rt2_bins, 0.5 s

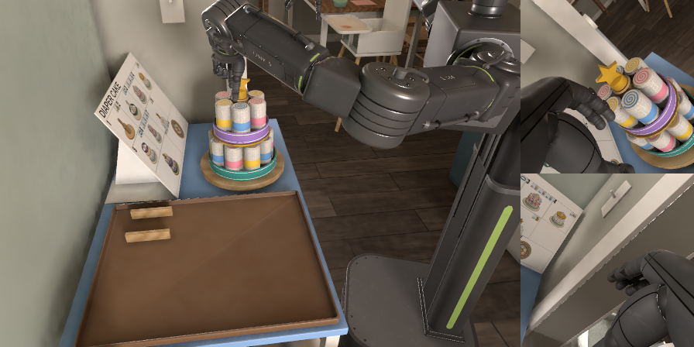R 476 -250 1175, 26 0 -97, 97 0 26, 81, tips 13 -10 103, 18 89 104, 3 89 105, -11 90 102, -24 88 86. L 556 211 1119, 5 -5 -100, -31 95 -6, 45, tips 12 -11 104, 20 -68 105, 5 -68 105, -8 -34 55, -18 -33 50. Base. Camera 331 941 1447, 19 -79 -59, -97 -23 0

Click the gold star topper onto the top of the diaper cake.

1 128 128 128 128 128 128 0 128 128 128 128 128 128 128 128 128 128 128 128 128 128 128 128 128 128 128 128 128 114 128 128 128 128 128 128 128 128 128 128 128 128 128 128 128 128 128 128
